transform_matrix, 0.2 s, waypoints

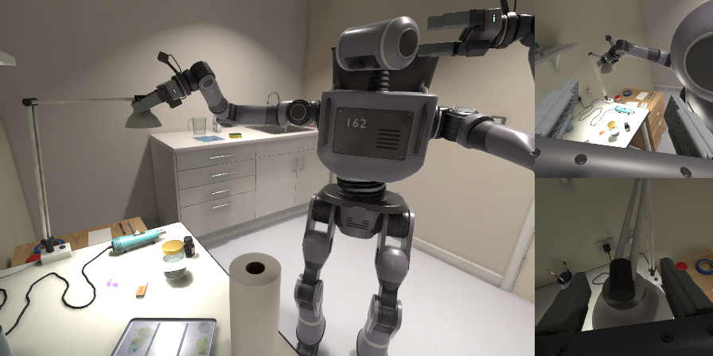R 451 -626 489, 64 -63 -43, -70 -71 0, 77. L 274 96 671, 3 -100 -7, -91 0 -41, 94. Camera 1073 12 566, -88 -34 -33, -37 93 3
right matrix: 0.308 -0.701 0.643 0.451 -0.299 -0.713 -0.635 -0.626 0.903 0.003 -0.429 0.489; gripper: 0.077
left matrix: -0.412 -0.911 0.033 0.274 -0.077 -0.002 -0.997 0.096 0.908 -0.413 -0.070 0.671; gripper: 0.094

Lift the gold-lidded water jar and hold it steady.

right matrix: 0.308 -0.701 0.644 0.452 -0.300 -0.714 -0.633 -0.626 0.903 0.002 -0.430 0.490
